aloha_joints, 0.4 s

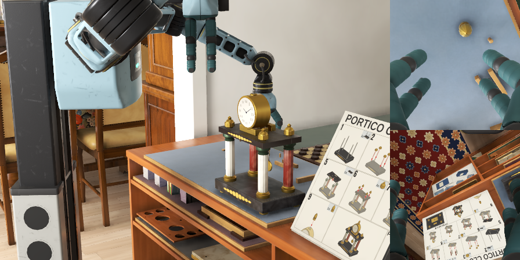R joints 128 73 -86 137 129 -109 -19, 269 -230 424, 0 0 -100, 0 100 0, 112, tips 19 -66 131, 19 66 131, -19 66 131, -19 -66 131. L joints 90 73 -118 83 -86 63 3, 446 470 89, -1 -1 -100, 99 -10 -1, 58, tips 19 37 131, 19 -37 131, -19 -37 131, -19 37 131. Torso joints 755. Base. Camera 276 -1463 603, -2 97 -25, 100 1 -2
[1.576, 1.267, -2.064, 1.455, -1.493, 1.092, 0.061, 0.52, 0.019, 0.037, 0.131, 0.019, -0.037, 0.131, -0.019, -0.037, 0.131, -0.019, 0.037, 0.131, 2.243, 1.279, -1.492, 2.387, 2.256, -1.895, -0.338, 1.00, 0.019, -0.066, 0.131, 0.019, 0.066, 0.131, -0.019, 0.066, 0.131, -0.019, -0.066, 0.131, 0.755, 0.000, 0.000, 0.000]

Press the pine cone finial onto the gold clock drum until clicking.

[1.496, 1.186, -2.061, 1.309, -1.439, 1.019, -0.036, 0.52, 0.019, 0.038, 0.131, 0.019, -0.038, 0.131, -0.019, -0.038, 0.131, -0.019, 0.038, 0.131, 2.243, 1.279, -1.492, 2.388, 2.257, -1.895, -0.337, 1.00, 0.019, -0.066, 0.131, 0.019, 0.066, 0.131, -0.019, 0.066, 0.131, -0.019, -0.066, 0.131, 0.755, 0.000, 0.000, 0.000]
